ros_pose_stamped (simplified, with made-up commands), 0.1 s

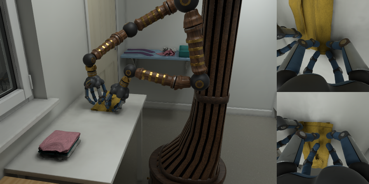R 626 189 850, -12 0 -99, 70 -71 -8, 39, tips 0 -29 179, 30 0 179, 0 29 179, -29 0 179. L 520 215 827, 45 -1 -89, -64 -70 -32, 37, tips 0 28 178, 28 0 179, 0 -28 179, -28 0 178. Base. Camera 82 1592 1521, 17 -91 -38, -98 -18 -1
right_pose: {position: {x: 0.6260, y: 0.1894, z: 0.8498}, orientation: {x: -0.924, y: -0.378, z: 0.055, w: 0.023}}
right_gripper: {position: 0.0386}
right_thumb: {thumb_x: 0.0000, thumb_y: -0.0287, thumb_z: 0.1789}
right_index: {index_x: 0.0297, index_y: 0.0002, index_z: 0.1793}
right_middle: {middle_x: 0.0004, middle_y: 0.0295, middle_z: 0.1794}
right_ring: {ring_x: -0.0293, ring_y: 0.0000, ring_z: 0.1791}
left_pose: {position: {x: 0.5196, y: 0.2155, z: 0.8273}, orientation: {x: -0.897, y: 0.376, z: -0.217, w: 0.086}}
left_gripper: {position: 0.0370}
left_thumb: {thumb_x: 0.0000, thumb_y: 0.0281, thumb_z: 0.1785}
left_index: {index_x: 0.0285, index_y: 0.0000, index_z: 0.1787}
left_middle: {middle_x: -0.0001, middle_y: -0.0285, middle_z: 0.1787}
left_ring: {ring_x: -0.0279, ring_y: -0.0001, ring_z: 0.1783}
base: {forward: 0.0000, left: 0.0000, turn_left: 0.000}

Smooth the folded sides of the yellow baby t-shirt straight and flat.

right_pose: {position: {x: 0.6210, y: 0.1548, z: 0.8569}, orientation: {x: -0.924, y: -0.378, z: 0.052, w: 0.021}}
right_gripper: {position: 0.0381}
right_thumb: {thumb_x: 0.0000, thumb_y: -0.0294, thumb_z: 0.1787}
right_index: {index_x: 0.0288, index_y: 0.0003, index_z: 0.1792}
right_middle: {middle_x: 0.0002, middle_y: 0.0288, middle_z: 0.1792}
right_ring: {ring_x: -0.0296, ring_y: 0.0003, ring_z: 0.1798}
left_pose: {position: {x: 0.5194, y: 0.2153, z: 0.8244}, orientation: {x: -0.896, y: 0.377, z: -0.217, w: 0.086}}
left_gripper: {position: 0.0408}
left_thumb: {thumb_x: 0.0000, thumb_y: 0.0320, thumb_z: 0.1806}
left_index: {index_x: 0.0284, index_y: -0.0001, index_z: 0.1788}
left_middle: {middle_x: -0.0001, middle_y: -0.0283, middle_z: 0.1788}
left_ring: {ring_x: -0.0328, ring_y: 0.0009, ring_z: 0.1803}
base: {forward: 0.0000, left: -0.0002, turn_left: 0.000}
